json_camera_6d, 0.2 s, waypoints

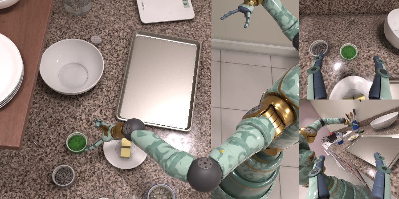R 300 -276 1487, -64 70 -32, -72 -40 57, 83, tips 0 -50 96, 0 49 97. L -179 109 1295, -78 13 61, 22 -86 46, 83, tips 0 50 96, 0 -49 97. Camera 1337, 9 -45 -89
{"right": {"position": [0.300, -0.276, 1.487], "rotation": [-0.274, -0.589, -0.761, -0.722, -0.397, 0.567], "gripper": 0.083, "thumb": [0.000, -0.050, 0.096], "index": [0.000, 0.049, 0.097]}, "left": {"position": [-0.179, 0.109, 1.295], "rotation": [-0.583, -0.493, -0.646, 0.215, -0.860, 0.463], "gripper": 0.083, "thumb": [0.000, 0.050, 0.096], "index": [0.000, -0.049, 0.097]}}

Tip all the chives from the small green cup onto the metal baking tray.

{"right": {"position": [0.297, -0.267, 1.505], "rotation": [-0.273, -0.589, -0.761, -0.723, -0.397, 0.566], "gripper": 0.083, "thumb": [0.000, -0.049, 0.096], "index": [0.000, 0.049, 0.097]}, "left": {"position": [-0.181, 0.118, 1.313], "rotation": [-0.583, -0.493, -0.646, 0.216, -0.860, 0.462], "gripper": 0.083, "thumb": [0.000, 0.050, 0.096], "index": [0.000, -0.049, 0.097]}}
